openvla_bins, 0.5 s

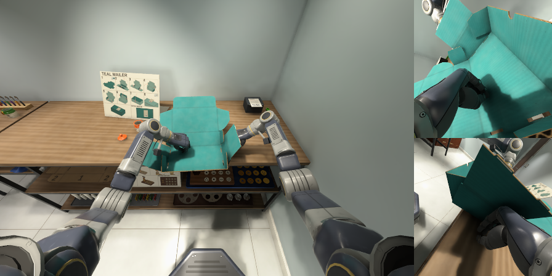R 142 62 752, -15 70 69, -99 -11 -11, 5, tips 15 35 125, 21 55 126, 4 55 125, -12 56 122, -28 58 109. L -128 71 755, -1 54 84, -99 8 -7, 0, tips 12 -47 121, 21 -43 121, 4 -48 124, -12 -47 120, -27 -52 109. Base. Head 0 45. Camera 597, 0 -71 -70

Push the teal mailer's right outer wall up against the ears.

128 128 129 128 127 128 0 128 136 126 128 123 127 128 125 127 128 126 128 128 126 128 128 128 128 128 128 128 0 128 128 128 128 128 128 128 128 128 128 128 128 128 128 128 128 128 128 128 128
